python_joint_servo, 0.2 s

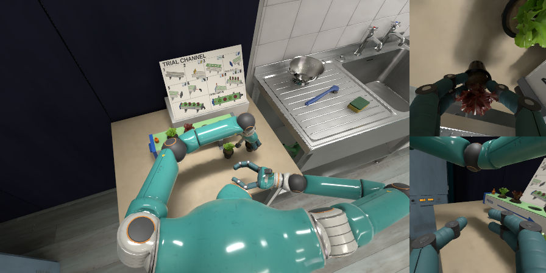R joints 30 79 -61 137 -144 -16 -83, 290 -69 156, 28 96 -6, 95 -27 14, 34, tips 0 -26 145, 12 25 146, -12 25 147. L joints 85 9 -62 73 -117 80 116, 478 -171 93, 20 -25 -95, 78 62 0, 29, tips 0 23 145, 12 -23 146, -12 -24 146. Torso joints 480. Base. Camera -73 67 933, 59 -2 -81, -6 -100 -2
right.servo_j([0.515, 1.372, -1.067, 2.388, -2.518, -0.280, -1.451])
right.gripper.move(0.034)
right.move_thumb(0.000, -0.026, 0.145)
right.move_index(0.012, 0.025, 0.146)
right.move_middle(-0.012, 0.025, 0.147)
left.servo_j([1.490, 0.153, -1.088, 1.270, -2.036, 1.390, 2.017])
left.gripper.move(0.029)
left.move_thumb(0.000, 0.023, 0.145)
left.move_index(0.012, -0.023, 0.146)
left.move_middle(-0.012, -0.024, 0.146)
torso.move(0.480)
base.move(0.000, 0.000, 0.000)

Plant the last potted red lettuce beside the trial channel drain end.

right.gripper.move(0.033)
right.move_index(0.012, 0.024, 0.146)
left.servo_j([1.543, 0.208, -1.035, 1.338, -1.987, 1.493, 2.103])
left.gripper.move(0.014)
left.move_thumb(0.000, 0.021, 0.145)
left.move_index(0.012, -0.021, 0.146)
left.move_middle(-0.012, -0.019, 0.146)
